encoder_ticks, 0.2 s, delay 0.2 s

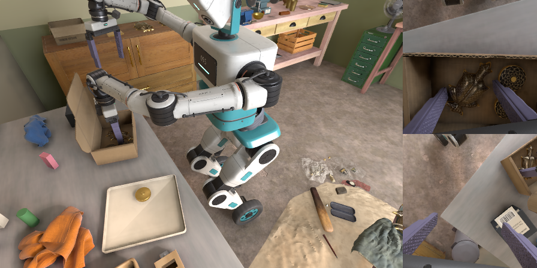R joints 120 58 -97 90 -75 106 -96, 467 -348 980, 6 1 -100, 77 64 5, 128. L joints 85 -7 -86 54 83 -91 64, 517 -72 766, 0 0 -100, -5 100 0, 90. Torso joints 220. Base. Camera 444 688 1374, -28 -68 -67, -92 39 -1
3419,2707,949,3071,1199,3254,955,128,3018,1963,1074,2659,2996,1011,2773,90,220,0,0,2048

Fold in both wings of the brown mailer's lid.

3419,2706,949,3071,1199,3254,955,128,3051,2037,1104,2802,3004,990,2710,90,220,0,0,2048
